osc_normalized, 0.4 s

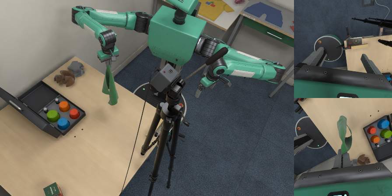R 508 -245 426, 0 -1 -100, 86 -50 0, 2. L 409 319 440, -1 0 -100, 89 -46 0, 110. Base. Camera 1292 260 1418, -56 -17 -81, -43 90 11

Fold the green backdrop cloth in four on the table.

[0.042, 0.057, 0.153, -0.001, 0.004, 0.422, 1.00, 0.000, 0.000, 0.000, 0.000, 0.000, 0.000, -1.00, 0.000, 0.000, 0.000]
